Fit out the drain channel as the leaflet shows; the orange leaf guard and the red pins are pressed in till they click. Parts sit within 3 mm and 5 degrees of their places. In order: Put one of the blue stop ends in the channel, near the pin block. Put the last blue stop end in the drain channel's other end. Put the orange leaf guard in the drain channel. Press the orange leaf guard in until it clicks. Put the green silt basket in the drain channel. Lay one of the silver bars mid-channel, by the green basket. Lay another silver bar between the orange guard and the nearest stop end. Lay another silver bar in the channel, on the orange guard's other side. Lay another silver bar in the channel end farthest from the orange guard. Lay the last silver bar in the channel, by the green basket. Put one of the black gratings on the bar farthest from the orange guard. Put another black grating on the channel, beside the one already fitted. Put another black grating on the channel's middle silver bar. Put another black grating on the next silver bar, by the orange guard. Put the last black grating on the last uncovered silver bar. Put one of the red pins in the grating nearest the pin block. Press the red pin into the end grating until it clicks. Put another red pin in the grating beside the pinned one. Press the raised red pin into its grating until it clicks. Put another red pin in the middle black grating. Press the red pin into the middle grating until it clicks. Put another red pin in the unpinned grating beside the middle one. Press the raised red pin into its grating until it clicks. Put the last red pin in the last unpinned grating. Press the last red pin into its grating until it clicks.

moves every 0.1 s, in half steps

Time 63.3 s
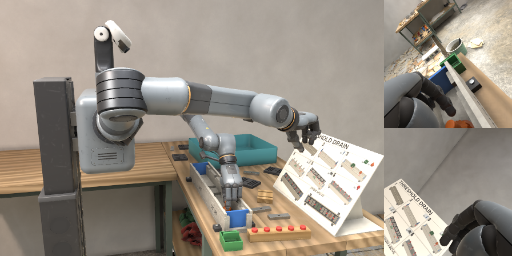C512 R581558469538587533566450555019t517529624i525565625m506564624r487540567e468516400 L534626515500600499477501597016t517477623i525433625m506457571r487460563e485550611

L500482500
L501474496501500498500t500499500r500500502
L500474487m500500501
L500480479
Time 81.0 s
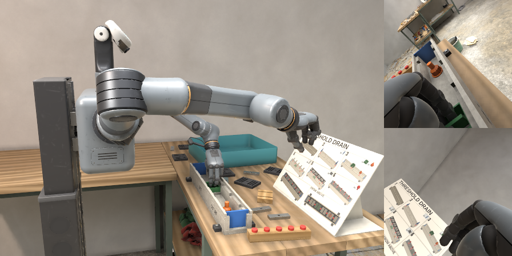C512 R581558469538587533566450555019t517529624i525565625m506564624r487540567e468516400 L522626563500600498477502597006t516465624i524443625m506443624r486457556e453547639

Lt500504500i500495500m500495500r500500501
Lt500505500i501493500m500494500r500501505
Lt501504500m500495500
Lr500501505
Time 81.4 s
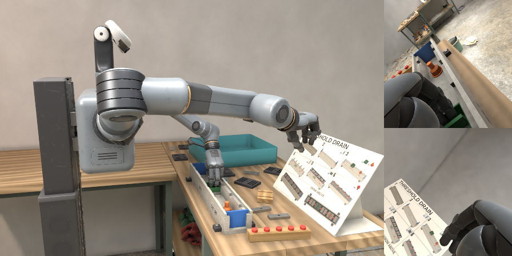C512 R581558469538587533566450555019t517529624i525565625m506564624r487540567e468516400 L522626563500600498477502597017t516470624i525437625m506437624r487458561e453547639

Lr500501505
Lr500501505
L500498500
L499478502r500501502
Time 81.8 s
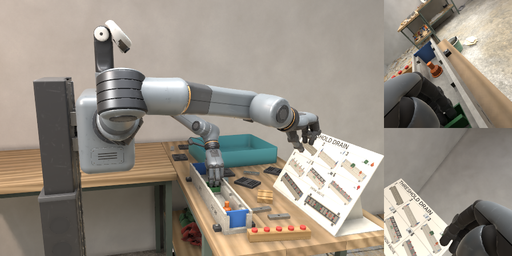C512 R581558469538587533566450555019t517529624i525565625m506564624r487540567e468516400 L522625563500600498477502597018t517470624i525436625m506437624r487459566e453547639

L499454502500498500500
L499426507500488500500
L501404517500474500500t500501500i500499500m500498501
L504424529500456500500t500507500i501493500m500493501
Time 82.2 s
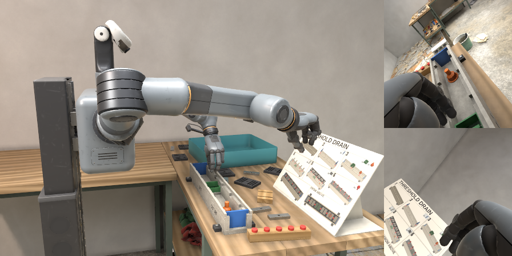C512 R581558469538587533566450555019t517529624i525565625m506564624r487540567e468516400 L523608566501600498463502593019t517471624i525435625m506435625r487460567e447539641

L509462542500440500500t500509500i501491500m500491500
L512488547499432502500
L517498548497430500500
L522500548498430499500
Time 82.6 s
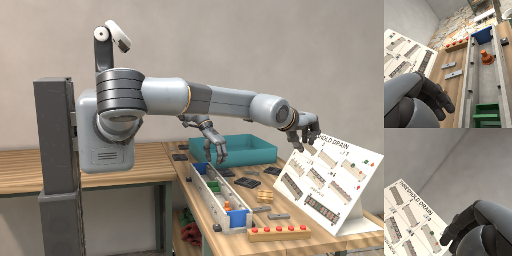C512 R581558469538587533566450555019t517529624i525565625m506564624r487540567e468516400 L525605577501600498422503563036t517479624i526427625m506427624r487460567e437535643

L527500549500428500500
L531500550500428500500e492510504
L537502555501430498500e504512501
L544500556501430498500
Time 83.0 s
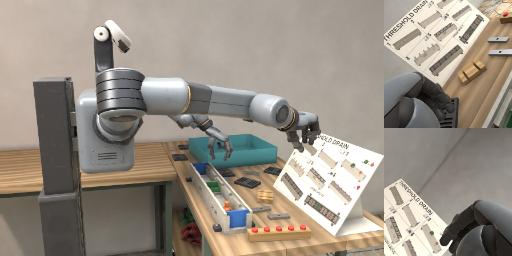C512 R581558469538587533566450555019t517529624i525565625m506564624r487540567e468516400 L533605588502600499401502515036t517479624i526427625m506427624r487460567e434537644

L549500557500430500500
L553500558500430500500
L559500558500430500500
L566500559500428500500
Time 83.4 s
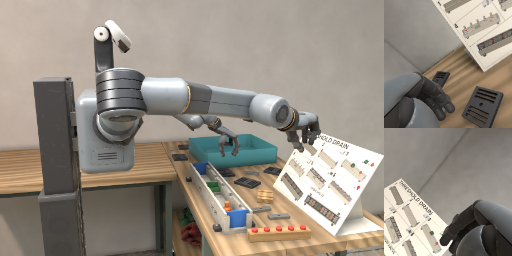C512 R581558469538587532566450555019t517529624i525565625m506564624r487540567e468516400 L545605601502600500407502462036t517479624i526427625m506427624r487460567e443542642

L570500562501428498500e572526474
L576502565502430501500e582518465
L583502566502430501500
L584510561502432501500
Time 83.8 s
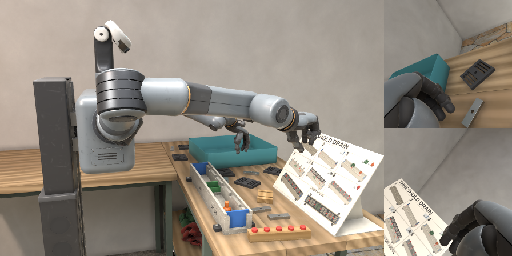C512 R581558469538587532566450555019t517529624i525565625m506564624r487540567e468516400 L562605616502600502439502420036t517479624i526427625m506427624r487460567e460547635

L583524560500434500500
L565546547500448500500
L542566531502466501500
L524576518503480500500
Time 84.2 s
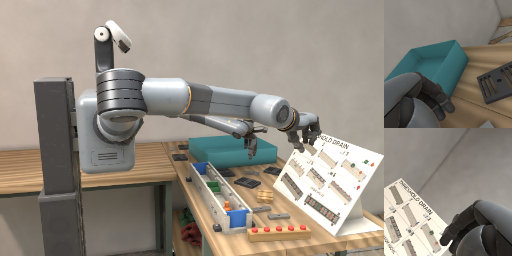C512 R581558469538587532567450555019t517529624i525565625m506564624r487540567e468516400 L574616625501600502470502405036t517479624i526427625m506427624r487460567e476555621

L510580506501490498500e520532467
L503568500
L500548500
L498528499
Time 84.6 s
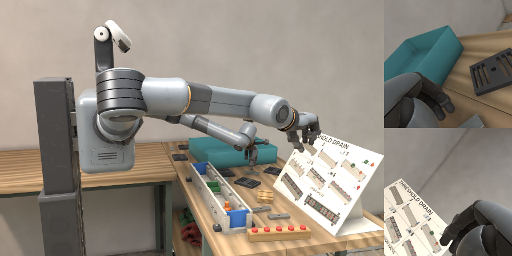C512 R581558469538587532566450555019t517529624i525565625m506564624r487540567e468516400 L575629626501600503473503404036t517479624i526427625m506427624r487460567e479561616

hold
hold
hold
hold
L500504500
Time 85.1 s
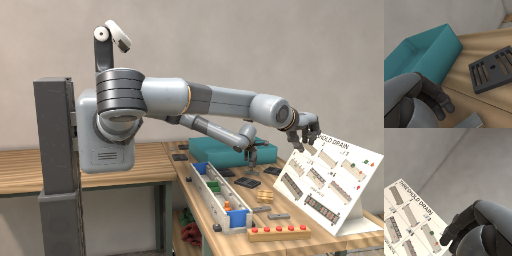C512 R581558469538587533566450555019t517529624i525565625m506564624r487540567e468516400 L575630626501600503472503404036t517479624i526427625m506427624r487460567e479562616

L500508500
L500510500499500502500
L500510500
L500510500
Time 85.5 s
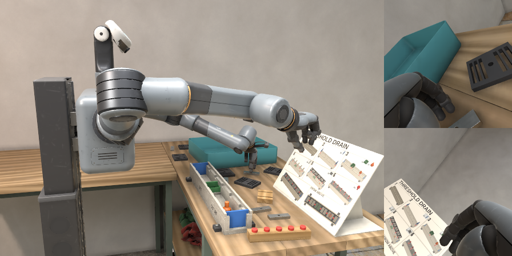C512 R581558469538587533566450555019t517529624i525565625m506564624r487540567e468516400 L575632626500600502472502404036t517479624i526427625m506427624r487460567e479563615

L500510500
L500510500
L500510500
L500510500
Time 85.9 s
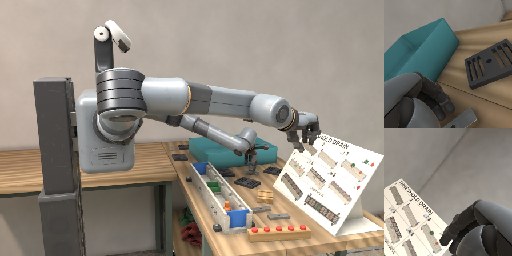C512 R581558469538587533566450555019t517529624i525565625m506564624r487540567e468516400 L575634626500600502472502404036t517479624i526427625m506427624r487460567e479564614

L500510500
L500512500
L500512500
L499510502
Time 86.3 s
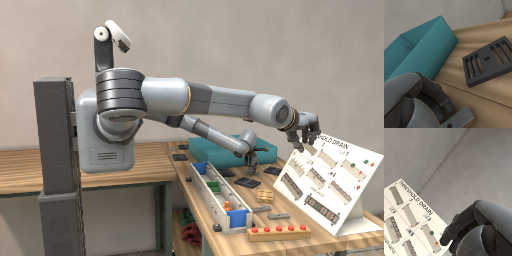C512 R581558469538587533566450555019t517529624i525565625m506564624r487540567e468516400 L575636626501600502472502404036t516480624i526427625m506427624r487460567e480565613

L500500500
hold
hold
L499500502
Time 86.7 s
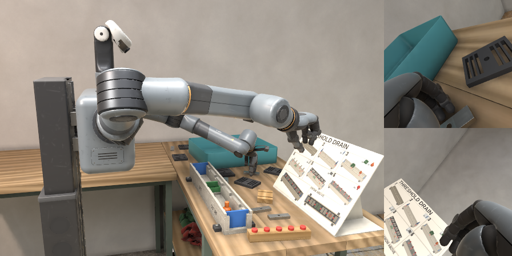C512 R581558469538587533566450555019t517529624i525565625m506564624r487540567e468516400 L575636626500600502472502404036t517480624i526427625m506427624r487460567e480565613

hold
hold
L497502500
L497504500t500496500i500504500m500503500
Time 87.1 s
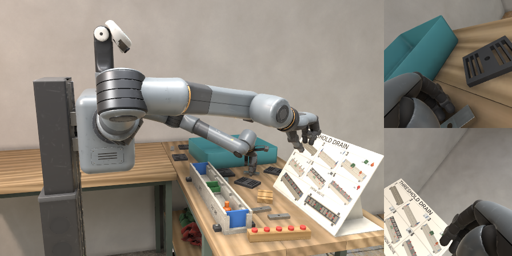C512 R581558469538587533566450555019t517529624i525565625m506564624r487540567e468516400 L575636626501600502472502404036t517479624i526427625m506427624r487460567e480565613

Lt500494500i499506500m500505500
Li499506500
Lt500494500i499506500m500505500
Lt500495500i499506500m500505500
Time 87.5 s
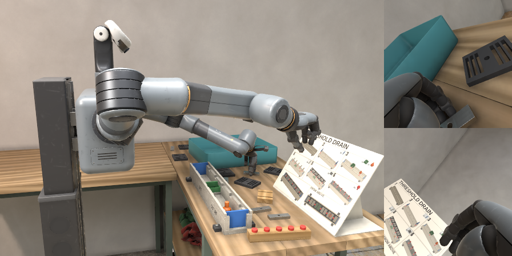C512 R581558469538586533566450555019t517529624i525565625m506564624r487540567e468516400 L575636625501600502472502404026t517476624i525434625m506433624r487460567e479565613

Lt500494499i499507499m500505500
Lt500494499i499507499m500505500
Lt500496500i500502500m500505500
Lt500498500m500501500
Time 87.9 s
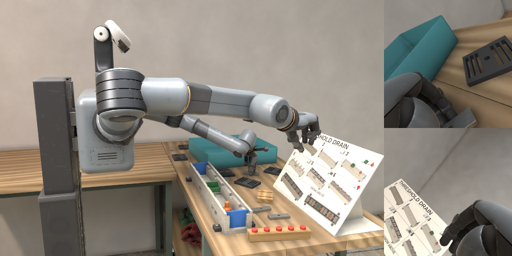C512 R581558469538587533566450555019t517529624i525565625m506564624r487540567e468516400 L575636625501600502472502404019t517474624i525439625m506438625r487460567e479565613

Lt501492498i500503499m500502499r500500499
Lt501486496i499507497m500504497r500500497
L499504502t501482495i499509497m500506497
L499500502m500506497r500500497
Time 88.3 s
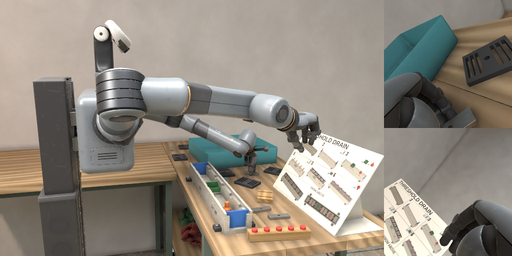C512 R581558469538587533566450555019t517529624i525565625m506564624r487540567e468516400 L574636625501600502472502404017t517472624i525439625m506438624r487460564e479565613

L499480502m500507497r500500497
L498454499500502500500i499509497r500500497
L494418492500510500500r500500497
L483396480500522500500e470446553
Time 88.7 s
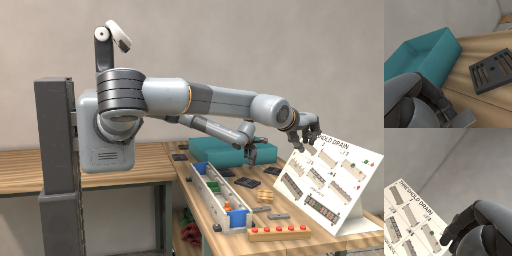C512 R581558469538587533566450555019t517529624i525565625m506564624r487540567e468516400 L573623624501600502467502406017t516472624i525439625m506438624r487460560e477561618

L470400458500544500500r500499497
L456420441500562500500
L451446434500570500500
L449464433500574500500t503483495r500499498
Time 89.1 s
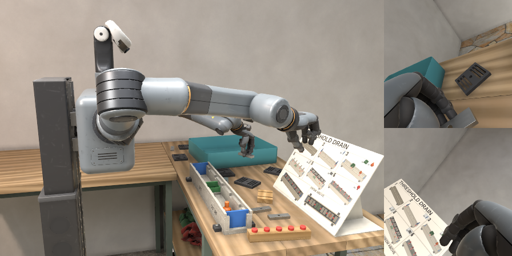C512 R581558469538587533566450555019t517529624i525565625m506564624r487540567e468516400 L564608612502600502429503430017t516472624i525439625m506438624r487459558e465551631

L449476430499576502500
L450476429499574502500e447468531
L449478430500574500500e451464527
L449478430500576500500
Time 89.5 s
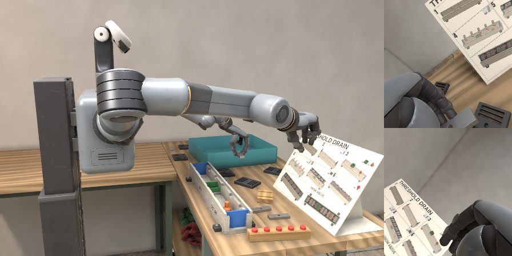C512 R581558469538587533566450555019t517529624i525565625m506564624r487540567e468516400 L553603597503600501402503478017t517472623i525439625m506438624r487458556e453545639

L449480430499576502500
L450478429499574502500
L451478432499574502500
L451476432497574500500
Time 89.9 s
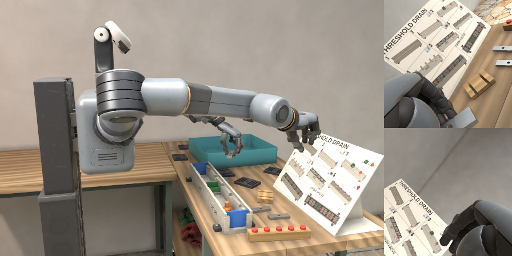C512 R581558469538587533566450555019t517529624i525565625m506564624r487540567e468517400 L543598581502600500406502534017t517472623i525439625m506438624r487458556e446539641

L450476429497574500500
L452478430500574500500
L452478430500574500500
L452478433499572502500e528488489
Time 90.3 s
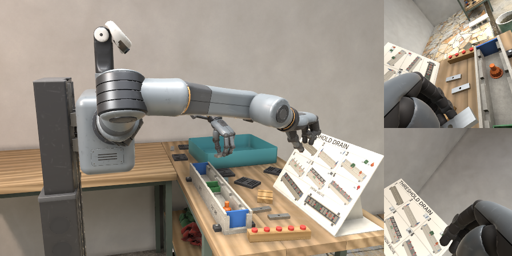C512 R581558469538587532566450555019t517529624i525565625m506564624r487540567e468517400 L532594566502600498437502578017t517472623i525439625m506438624r487458556e446535641

L457480440499566502500e530494489
L463482448499556502500e530502489
L473488461499542502500e528506489
L482490474500528500500
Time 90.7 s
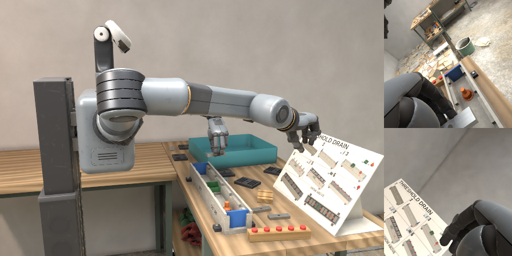C512 R581558469538587533566450555019t517529624i525565625m506564624r487540567e468516400 L525590556501600498470502595017t517472623i525439625m506438624r487458556e452535639

L492496488500514500500
L497498495
L500498500499500502500
hold
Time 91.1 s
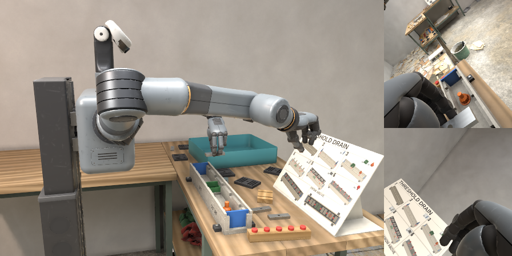C512 R581558469538587533566450555019t517529624i525565625m506564624r487540567e468516400 L524590555500600497474503597017t517472623i525439625m506438624r487458556e453535638

L500500500
L500502500
R500510500e500508500 L500510500e500508500
R500526500e500524500 L500524500t501484496i499510497m500506498r500499500e500524500
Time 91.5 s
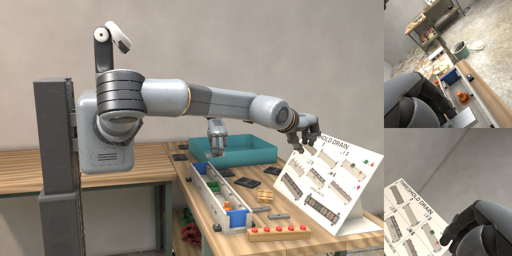C512 R581560469538587532567450555019t517529624i525565625m506564624r487540567e468517400 L524592555500600497474503597017t517472623i525439625m506438624r487458556e453536638

R500540500e500538500 L500538500e500538500
R500548500e500544500 L500548500e500546500
R500550500e500544500 L500550500e500546500
R500546500e500544500 L498548499e500544500
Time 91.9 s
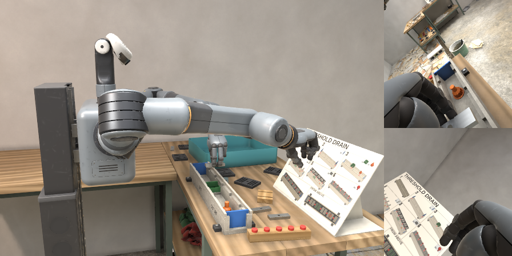C512 R581571469538587532566450555019t517529624i525565625m506564624r487540567e468526400 L524603555500600497474503597017t516472624i525439625m506438624r486457556e454545638

R499540502e500544500 L500540500e500542500
R499530502e498542499 L500530500e497538500
R500516500e498526499 L500514500e497522500
hold
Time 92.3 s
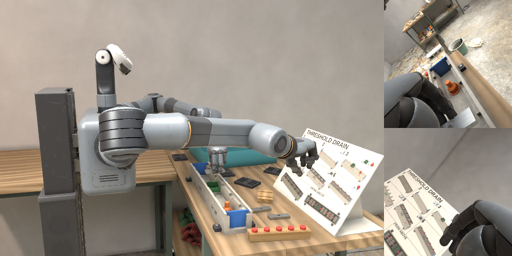C512 R581576469538587533566450555019t517529624i525565625m506564624r487540567e468534400 L524608555500600497474503597017t516472624i525439625m506438624r486457556e453553638

hold
hold
hold
L501514483500504500500
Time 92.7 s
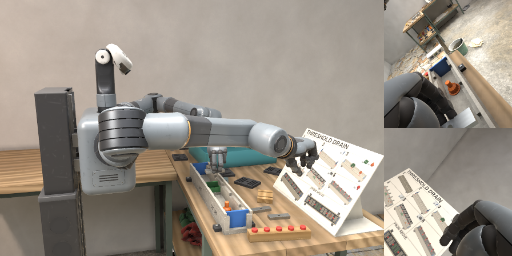C512 R581576469538587533566450555019t517529624i525565625m506564624r487540567e468534400 L524608555500600497474503597017t516472624i525439625m506438624r486457556e453553638

L502526470500508500500
L504532477
L502532491
L498520499500500497500
